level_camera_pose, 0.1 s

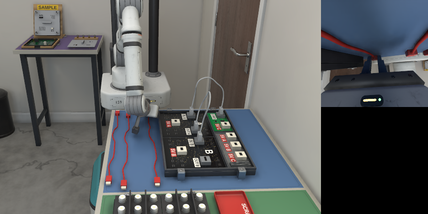R -34 624 1209, 20 57 80, -97 0 25, 17. Base. Camera 1460, 1 44 90, 100 -2 0
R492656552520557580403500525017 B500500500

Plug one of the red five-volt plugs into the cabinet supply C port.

R492649551520558579403501524000
